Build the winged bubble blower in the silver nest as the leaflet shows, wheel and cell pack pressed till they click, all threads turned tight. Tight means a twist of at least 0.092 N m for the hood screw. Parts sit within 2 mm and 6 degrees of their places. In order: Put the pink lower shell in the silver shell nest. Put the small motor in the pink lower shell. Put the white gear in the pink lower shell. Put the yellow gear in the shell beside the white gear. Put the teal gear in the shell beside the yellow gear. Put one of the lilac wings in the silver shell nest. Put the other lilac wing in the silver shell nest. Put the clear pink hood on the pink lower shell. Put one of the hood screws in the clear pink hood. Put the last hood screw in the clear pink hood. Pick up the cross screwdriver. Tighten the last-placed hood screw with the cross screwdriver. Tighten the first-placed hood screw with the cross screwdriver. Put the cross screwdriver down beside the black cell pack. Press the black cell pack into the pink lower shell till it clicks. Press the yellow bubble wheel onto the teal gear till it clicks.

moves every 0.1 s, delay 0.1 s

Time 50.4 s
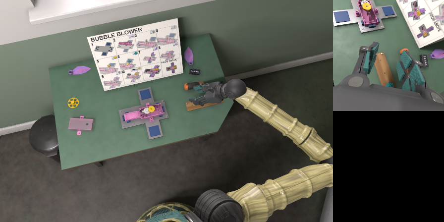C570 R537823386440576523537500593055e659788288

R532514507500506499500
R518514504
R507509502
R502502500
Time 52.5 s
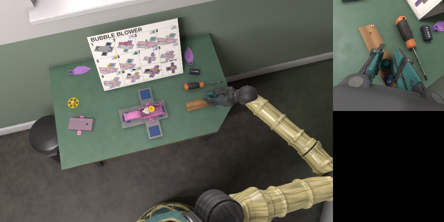C570 R550839389442576528544500590026e660791281

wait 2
R499488500
R498476499
R491469498500498500500
R481468496500496500500
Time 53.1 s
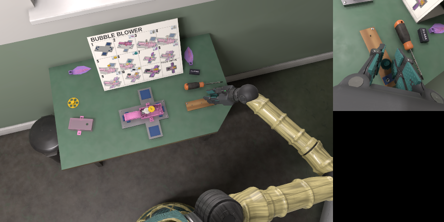C570 R549832389442576528543500590026e660790282

R466474493500494500500
R454482491500492500500
R446488489500490500500
R442492488500489500500
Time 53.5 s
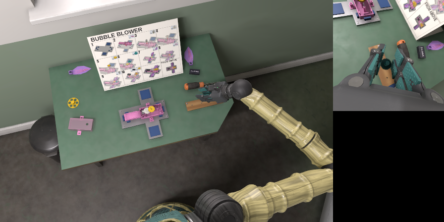C570 R533822386440577522534500594026e657784297

R441495487500489500500
R441497487500489501500
R441500487500489501500
R442503487500489500500
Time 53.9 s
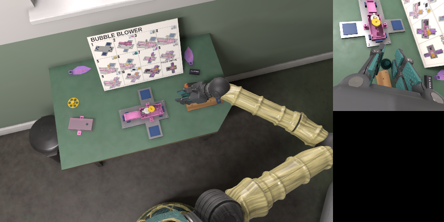C570 R508821381437577512518500598026e648771320

R446505488500490500500
R453507490499491501500
R466509493500493501500
R480510495500496500500
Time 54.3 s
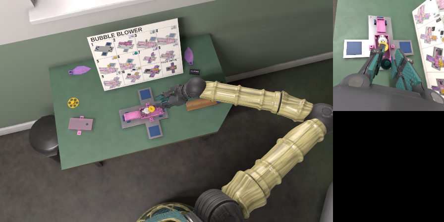C570 R486823376436577502504501600026e634756340

R491507497
hold
hold
hold
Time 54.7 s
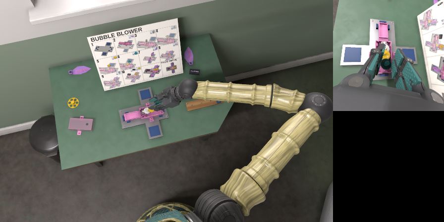C570 R482826375436577501502501600026e632754343

R500501500
R500503500500500501500
R501505500
R501506500
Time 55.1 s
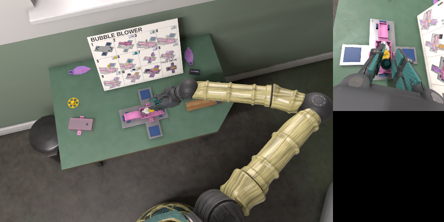C570 R482827376435576501502501600026e632754343

R500506500
R500505500
R500505500
R500505500
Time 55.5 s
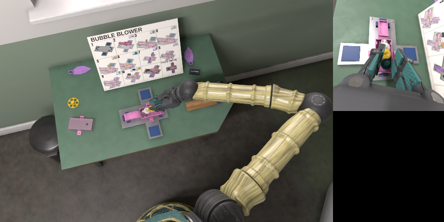C570 R483829376435576501502501600026e631754343

R499506499
R499505499
R500503500
hold
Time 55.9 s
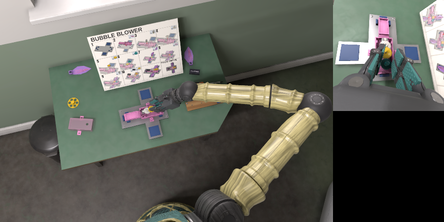C570 R483831376435576501502501600026e631754344

hold
hold
R500500500
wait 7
R500500500500500500510
R499500500
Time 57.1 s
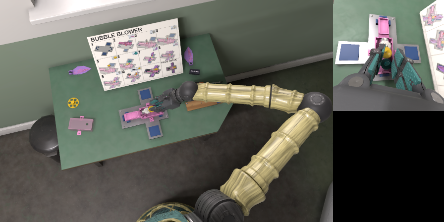C570 R483831376435576501502501600026e631754343

hold
hold
hold
hold
R500487499
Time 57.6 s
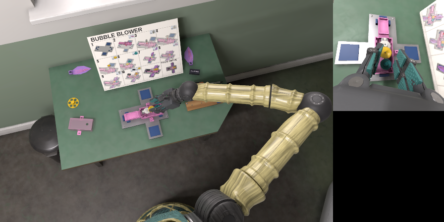C570 R483831376435576501502501600036e631754344

R502474500500502500494
R513468505500510499500
R525469510500520499500
R533473514500527499500
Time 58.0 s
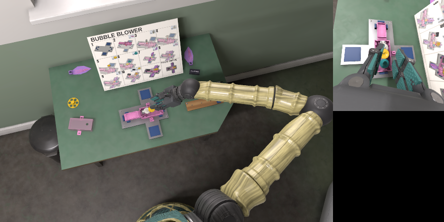C570 R487821377436577507512501599030e638760335

R536479518500530498500
R536485525499531498500
R536489532499531498500
R535495541499532498500
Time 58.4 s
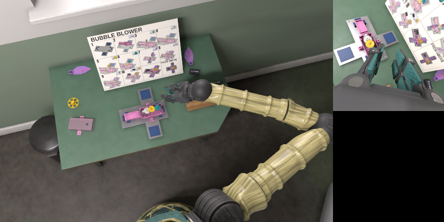C570 R502813386447578532553501585030e645769325

R531500549499531498500
R527505556499529498500
R524508558500526498500
R521510560500524499500
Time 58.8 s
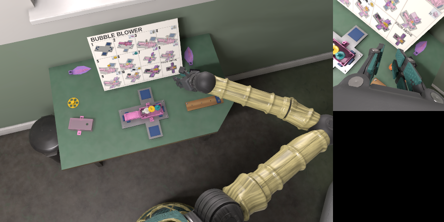C570 R515813408467580550584501554030e642765330

R519511560499523499500
R517512558499522499500
R516515555500521499500
R514520546500517499500
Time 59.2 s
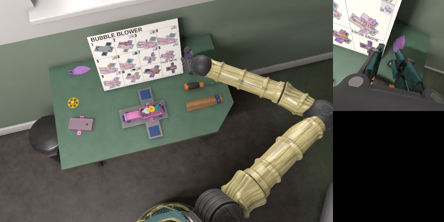C570 R524818433485582556597501524030e633754342

R510524534500513499500
R505524520500508499500
R502522507
R501513501
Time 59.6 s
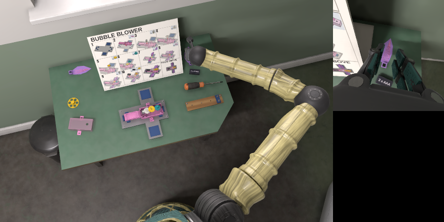C570 R527828446495582557600500507030e626749349

hold
hold
hold
R499508498
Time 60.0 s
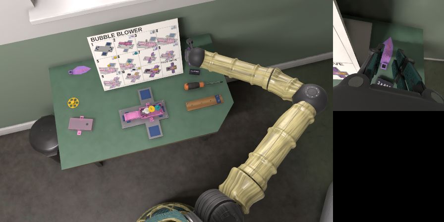C570 R527831446496582557600500507030e625749349

R499516498500499500500
R499520498
R500519499
R500515499
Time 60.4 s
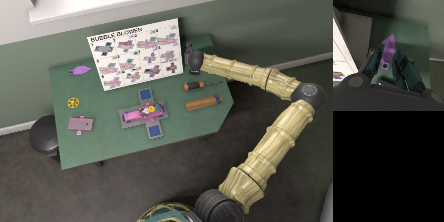C570 R527839446495582557600500508030e623749350

R499509499
R500504499
hold
hold
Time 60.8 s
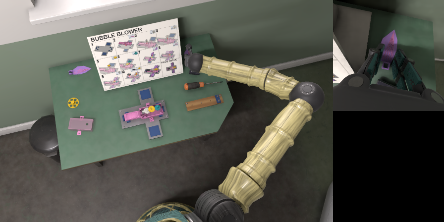C570 R528841446495582557600500508030e623749351

R499499500500500500479
hold
hold
hold
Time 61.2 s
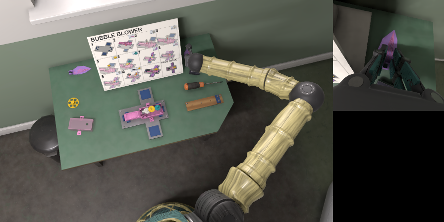C570 R527841446495582557600500508017e623748351

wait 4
R499486499
R499473499
R500464499
R500463496
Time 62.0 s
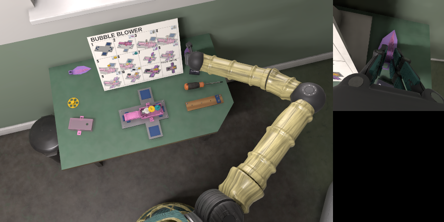C570 R527834446495582557600501508017e625749349

R503467482
R508473466
R513484451
R514494442
